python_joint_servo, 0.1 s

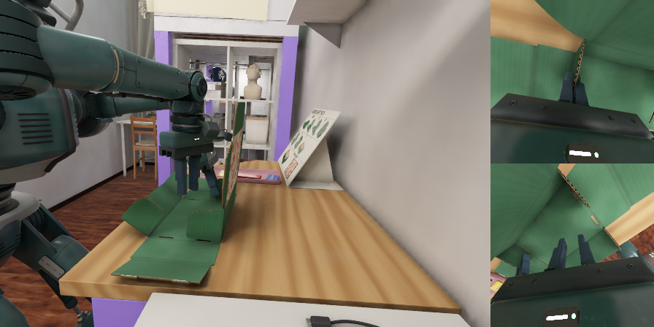R joints 107 24 -100 95 -74 86 -78, 452 -63 98, 0 1 -100, -54 -84 -1, 23. L joints 99 34 -103 109 -106 74 -105, 489 105 34, 36 -1 -93, -5 -100 0, 3. Torso joints 263. Base. Camera 590 -614 285, -3 97 -23, 100 4 5
right.servo_j([1.869, 0.422, -1.741, 1.665, -1.299, 1.496, -1.364])
right.gripper.move(0.023)
left.servo_j([1.733, 0.596, -1.798, 1.908, -1.845, 1.297, -1.827])
left.gripper.move(0.003)
torso.move(0.263)
base.move(0.000, 0.000, 0.000)

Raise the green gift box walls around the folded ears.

right.servo_j([1.894, 0.452, -1.742, 1.698, -1.283, 1.502, -1.210])
right.gripper.move(0.019)
left.servo_j([1.725, 0.589, -1.804, 1.897, -1.838, 1.296, -1.837])
